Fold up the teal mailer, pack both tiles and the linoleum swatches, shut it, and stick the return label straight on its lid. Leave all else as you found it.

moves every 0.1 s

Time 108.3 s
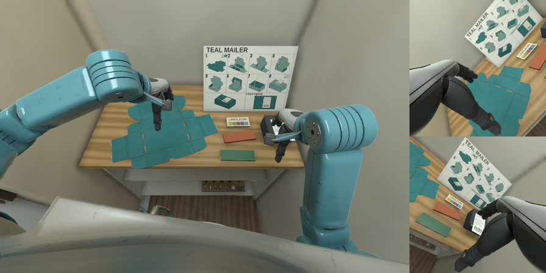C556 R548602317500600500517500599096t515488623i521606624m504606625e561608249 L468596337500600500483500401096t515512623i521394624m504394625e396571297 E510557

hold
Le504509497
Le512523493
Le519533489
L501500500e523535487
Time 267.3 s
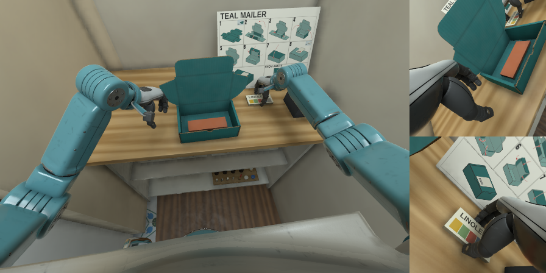C556 R558635392500600501486499599049t515513625i521577625m504577625e580583298 L461606340500600500468500405052t515487625i521420625m504420625e413593269 E492557

R500475500
R501461501
R501454498
R504457486
R508467471
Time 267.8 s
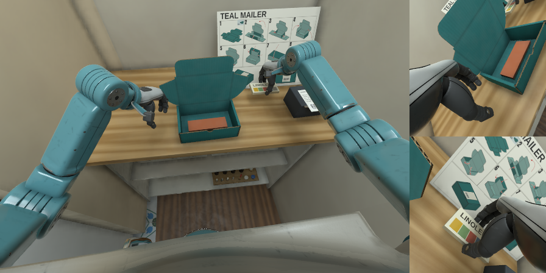C556 R559616390500600501486499599049t515513625i521576626m504576626e586580298 L461606340500600500468500405052t515487625i521420625m504420625e413593269 E492557

R513482459
R514493453e537507466
R509498450
R500498451
R482499460499499500500
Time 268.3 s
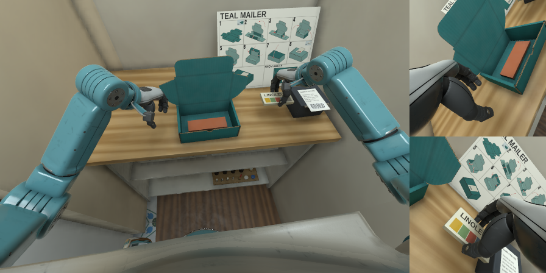C556 R563611366500600502486498599049t515513625i521576626m504576626e602583281 L461606340500600500468500405052t515487625i521420625m504420625e413593269 E492557

R465500471
R453501481
R450501488
R449500491
R449500491
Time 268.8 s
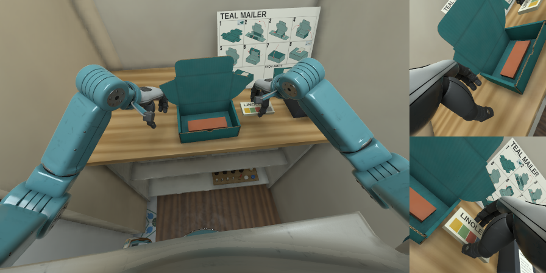C556 R541611356500600501486499599049t515513625i521576626m504576626e593589284 L461606340500600500468500405052t515487625i521420625m504420625e413593269 E492557

R448500492
R448501495
R448502498
R448503500
R448504502
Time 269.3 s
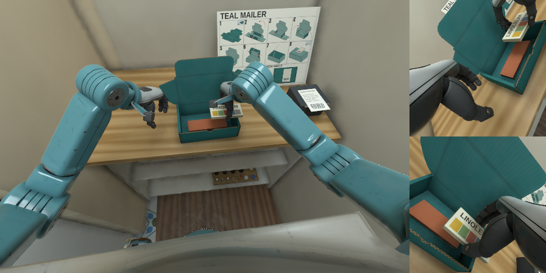C556 R513611354500600501486499599049t515513625i521576626m504576626e572593291 L461606340500600500468500405052t515487625i521420625m504420625e413593269 E492557

R452504504
R470502503
R489500501
hold
hold
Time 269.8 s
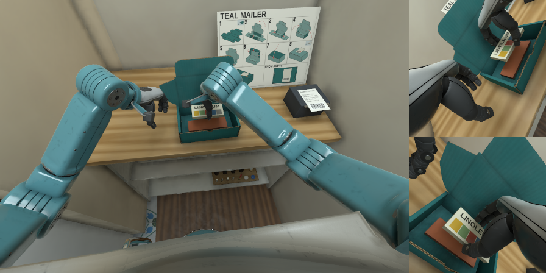C556 R500612355500600501486499599049t515513625i521576626m504576626e561592293 L461606340500600500468500405052t515487625i521420625m504420625e413593269 E492557

hold
R500517499
R501531499
R501533499
R500525499e505505493
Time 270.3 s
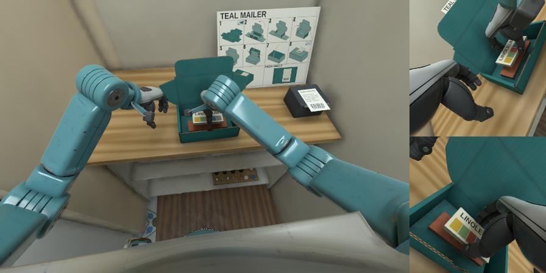C556 R500622355500600501485499599049t515513625i521576626m504576626e562595290 L461606340500600500468500405052t515487625i521420625m504420625e413593269 E492557

R500519499
R500514500
R500508500
Rt502531493i500482496m501489496
hold
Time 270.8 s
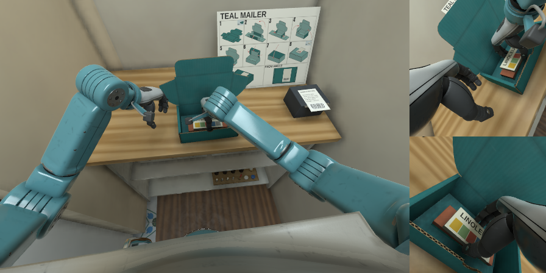C556 R500629355500600501485499599049t515513625i521576625m504576625e563596288 L461606340500600500468500405052t515487625i521420625m504420625e413593269 E492557

hold
Rt501516498i499490499m500494499
Rt500499500i499500500m499500501
Rt500499500i500501500m500501500
Rt500499500i500501500m500501500
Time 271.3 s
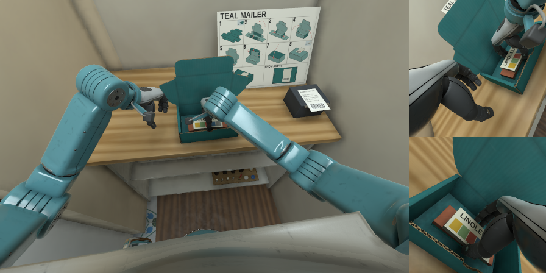C556 R500629355500600501485499599053t515510625i521578626m504578626e563596288 L461606340500600500468500405052t515487625i521420625m504420625e413593269 E492557

Rt500499500i500502500m500502500
Rt500498500i500503500m500503500
Rt500493500i500508500m500508500
Rt500495500
Rt500499500
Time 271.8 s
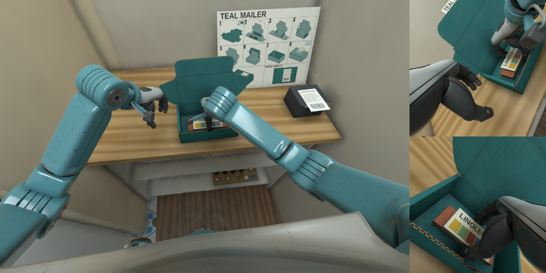C556 R500628355500600501485499599065t515505625i521585626m504585626e563596288 L461606340500600500468500405052t515487625i521420625m504420625e413593269 E492557

hold
R500490500
R500472501
R504459501499499500500t500501500
R513458500
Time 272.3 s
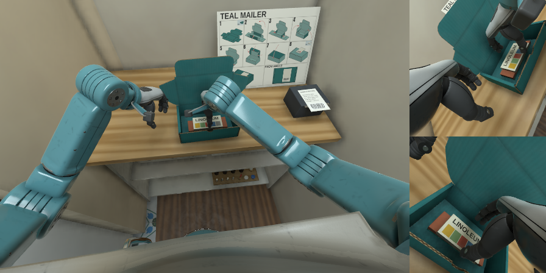C556 R501619355500600501485499599065t515506625i521587626m504586626e563594291 L461606340500600500468500405052t515487625i521420625m504420625e413593269 E492557

R527468498499498500500
R542480496499497500500
R551489496499497500500e544496492
R554492496500497500500
R553492496500497499500
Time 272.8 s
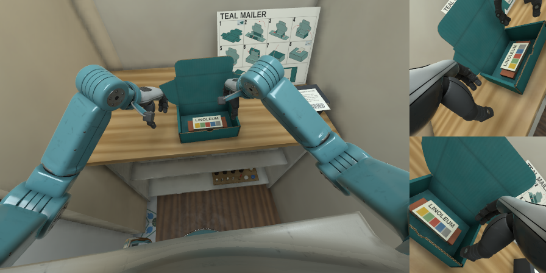C556 R522608353499600500480500598065t515507625i521587626m504587626e580591289 L461606340500600500468500405052t515487625i521420625m504420625e413593269 E492557

R553491495500496499500
R541493496
R521497498
hold
hold
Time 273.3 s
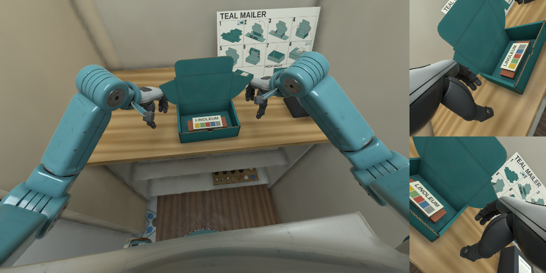C556 R539605352500600500477500597065t515507625i521587626m504587626e594588284 L461606340500600500468500405052t515487625i521420625m504420625e413593269 E492557

hold
B499499499
R500500500 B498492489
B497481472
R503500500 B495471456
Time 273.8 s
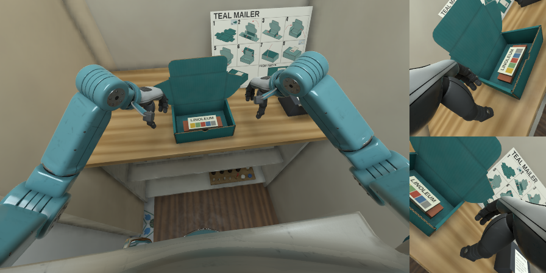C556 R539605352501600500477500597065t515507625i521587626m504587626e595588284 L462606340501600500468500405052t515487625i521420625m504420625e414593269 E492557

B493467451
B494471457
B496482473
hold
hold
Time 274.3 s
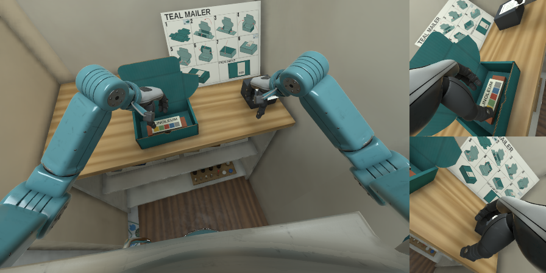C556 R538605352500600500477500597065t515507625i521587626m504587626e593588284 L461606340500600500468499405052t515487625i521420625m504420625e412593269 E492557

hold
hold
hold
hold
hold
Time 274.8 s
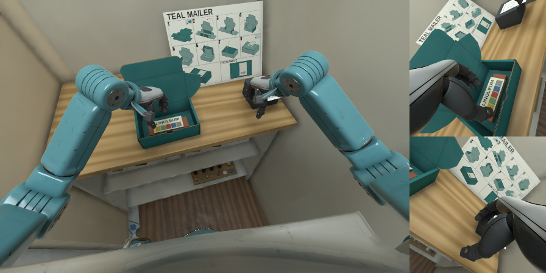C556 R539605352500600500477500597065t515507625i521587626m504587626e593588284 L461606340500600500468500405052t515487625i521420625m504420625e413593269 E492557

R494499504499500505500t500504500i500497500m500495500 L489495500501495494500t500495500i500505500m500505500
R488499507497499509500t500510500i500491500m500489500 L478490499501491487500
R484498509497499511500t500511500i500490500m500488500 L472488499501489484500t500495500i500505500m500505500
R483498509497499512500t500510500i500489500m500489500 L472489499501489484500t500495500i500505500m500505500
R484498509497499512500t500508500i500495500m500494500 L473489499501489485500i500505500
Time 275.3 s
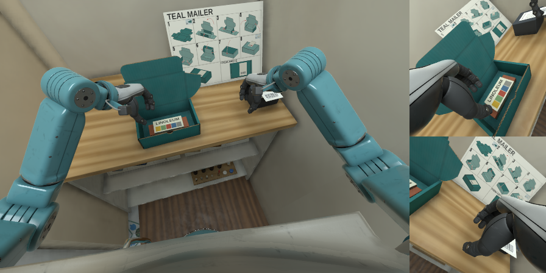C556 R532604355486599496476501597043t515518625i521576626m504574626e590589286 L452601340520598503483506402041t515481625i521426625m504426625e408595262 E492557

R484499509497499512500t500503500i500495500 L474489498501488485500t499500500i500501500m499500500
R484499509497499512500t500499500i500498500 L473489498501488485500t500494499i500504500m500502500
R484499509497499512500t500503499i500494499m500498499 L473489499501489484500t500498500i500501500m500501500
R485499509497499511500t500502500i500499500m500500499 L473489499502489484500t500495499i500503499
R485499509497499511500 L474489499502489485500t500501500i500499500
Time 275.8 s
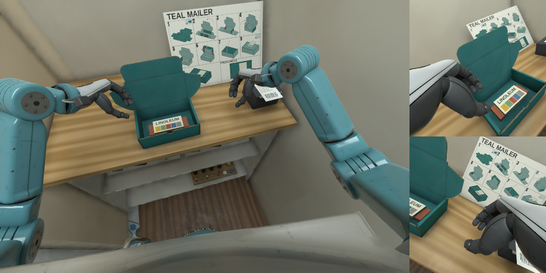C556 R523604359465593489474501596033t515522624i521570625m504570625e584591288 L439595339546588512506510401032t515477624i521430625m504429625e403598252 E492557

R484498509497499512500m500501500 L474490498501489485500t500501500
R484499509497499512500 L475490499501489484500
R484499509498499512500 L477489504501489484500
R484499509498499511500 L480487510501491484500
R484500509497499511500 L487487521500494483500
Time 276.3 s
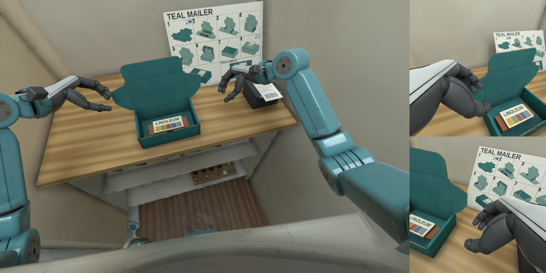C556 R514603364447583484471500596034t515522625i521571626m504571625e578592290 L427588341566571524527507404033t515477624i521429625m504429625e404600248 E492557

R484500509497499512500 L494486532501497482500
R484500509497499512500 L500485540501499482500
R486499508497499511500 L502485539501500484500
R491499505498499507500 L502490525501500491500
hold
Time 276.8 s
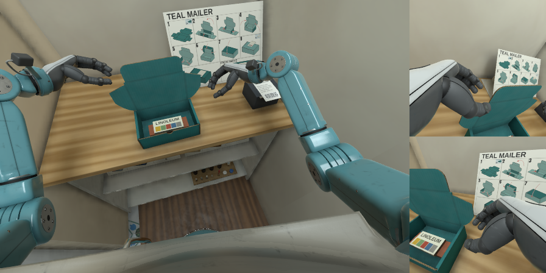C557 R506602367433571478469500595034t515522625i521571626m504571625e572592291 L426580358583550526530500405033t515477624i521429625m504429625e408595262 E492557

L501500501
hold
R500501500
hold
hold
R499500500
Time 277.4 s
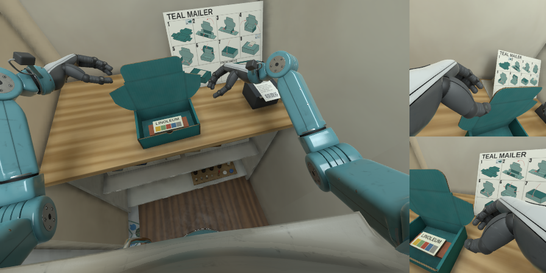C556 R506602368433571478469500595034t515522625i521571626m504571625e572592292 L427580359582550527531501405033t515477624i521429625m504429625e408595262 E492557

R499501501
hold
hold
hold
L511500503t500495500i500505500m500505500
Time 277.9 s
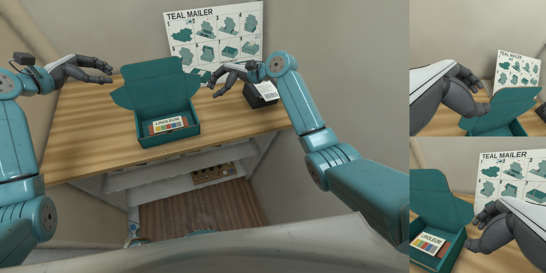C556 R505602368433571478469500595034t515522625i521571626m504571625e571592292 L427580359582550527531501405033t515477624i521429625m504429625e408595262 E492557

L522500507
L528499509500500499500i500505500m500505500e518503508
L526499509t500496500i500505500m500505500
L517500505i500505500m500505500
Lt500496500i500505500m500505500
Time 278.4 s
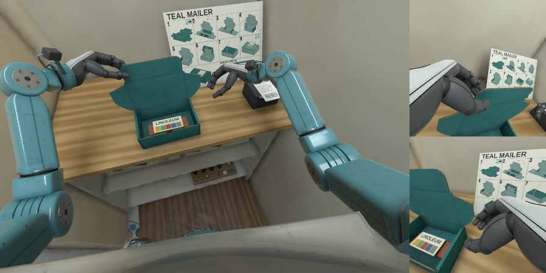C556 R505602368433571478469500595034t515522625i521571626m504571625e571592292 L438580362583550527531500405019t515471624i521437626m504437625e414596265 E492557

Lt500496500i500506500m500505500
L500501500501500501500t500496500i500506500m500505500
L501501498507500503500t500496500i500506500m500505500
L501501496514500504500t500496500i500506500m500505500
L501501494517500505500t499496500i500506500m500505500
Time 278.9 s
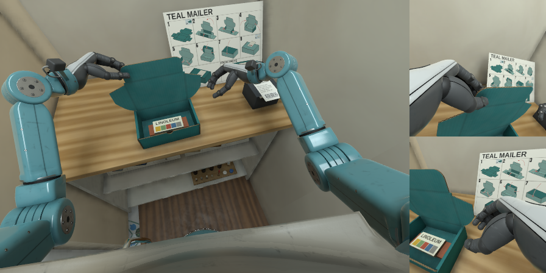C556 R505602368433571478469500595034t515522625i521571626m504571625e571592292 L438581361580549533530514406004t516465624i521446626m504445625e415598262 E492557

L502502494517500505500t499496500m500505500
L502503495517500505500t500496500
L503503495518500505500t500494498i499508497m500502499
L503504495518500506500t502481492i498517493m500505497
L503505495518500506500t503469484i497525487m501509494
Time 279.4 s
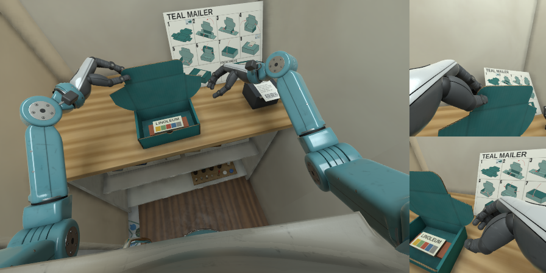C556 R505602368433571478469500595034t515522625i521571626m504571625e571592292 L439581359575544549527546416000t517462624i522448626m504451624e418604253 E492557

L502505495517501506500t503466482i497527486m501509494
R500500500 L502506496517501505500i496528485m500509495e499505486
L502507497517500505500e499504488
L502508497518500506500i497529485e500503490
L502510498518500507500m503506497e504503493
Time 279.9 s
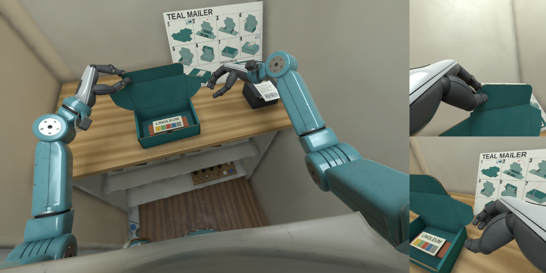C556 R505602368433571478469500595034t515522625i521571626m504571625e571592292 L440582357572534561521573435000t518460623i521446627m502453623e418606247 E492557

L502511498517500506500e509503497
L501512499517500506500t500469483i496531483m502507496e514504501
L501512500517500506500e517503504
L501513501517500506500e516502507
L501513500517500506500t499470484i496531484e512500509
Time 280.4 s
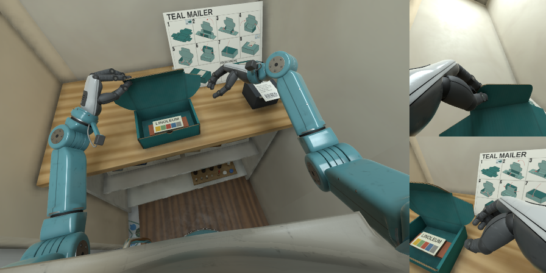C556 R505602368433571478469500595034t515522625i521571626m504571625e571592292 L440585356569520570513591461000t518459623i522447626m504451624e424608247 E492557

L501513501517500506500e507498510
L501512501517500506500e504496513
L500512501517500506500t499470484i496530484m501511494e504495516
L500512502517500506500e504494519
L500511502517500506500
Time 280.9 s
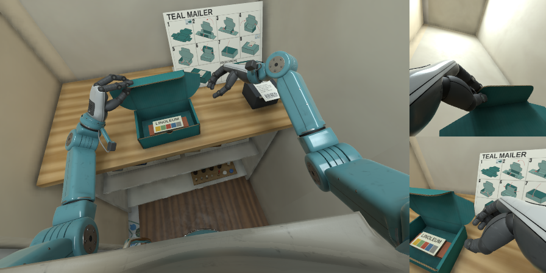C556 R505602368433571478469500595034t515522625i521571626m504571625e571592292 L440588356567504574503600492000t516460623i522448626m502450625e427606254 E492557

L500511502517501506500
L499511502517501506500
L499511503517500506500
L499511503517500506500m503512493
L499509502515501506500
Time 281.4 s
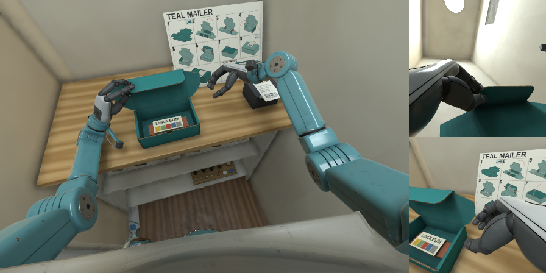C556 R505602368433571478469500595034t515522625i521571626m504571625e571592292 L440591357567488573494598521000t516460623i522448626m503449625e425598268 E492557

L499506501509501504500
hold
L500502500500500501500
hold
hold
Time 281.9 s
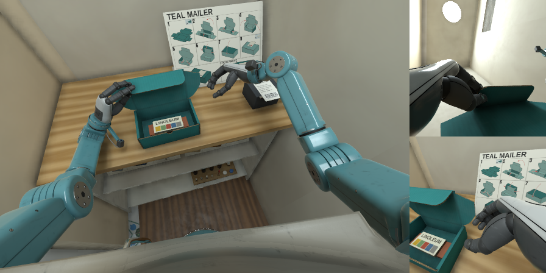C556 R505602368433571478469500595034t515522625i521571626m504571625e571592292 L440592357567484572491595530000t516460623i522448626m506449625e423594273 E492557

L499500500492501498500t499484494i498515494m499506497
L499497499485501496500t499500500i500501500m500501500
L498495498481500494500t500501500i500499500m500499500
L496494497481500494500t500501499i500498500m501499499
R499500503 L488494493482500494500t500501499i499499499m501499499e496515469
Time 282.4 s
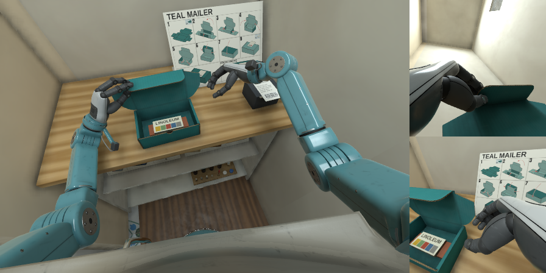C556 R505602368433571478469500595034t515522625i521571626m504571625e571592292 L439590356567499574498600503002t516462623i523445627m506446625e427602261 E492557

R498500505500500501500 L478495489482500494500t500503500i499499499m501499499
R496499506 L474497488482500494500t499509501i500490499m500491500
R497499506500500501500 L475499490483500494500t499514501i500484498m499485500
R498499506 L477500493483500493500t499514501i499485499m498485501
R497499505500500501500 L479502495483500494500t500508500i499492500
